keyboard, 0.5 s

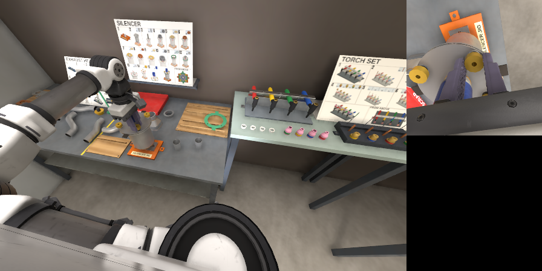R -270 394 402, -1 100 0, -25 0 -97, 25. Base. Head 11 49. Camera 609, 0 75 66, 100 0 0

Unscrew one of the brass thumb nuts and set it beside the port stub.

> r15 q1 x24
